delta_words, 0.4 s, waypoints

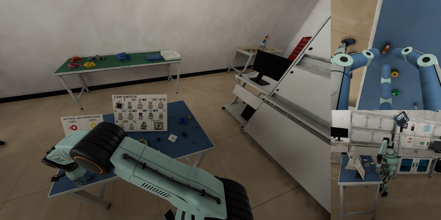R -444 703 210, 0 100 1, -6 -1 100, 25, tips 0 -21 147, 18 11 147, -18 10 146. Base. Camera 748, 0 68 74, 100 0 0

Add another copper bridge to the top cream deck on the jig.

R left 4 down 30 away 2 tipaway 0 close 1i500500500m500500500 B500500500
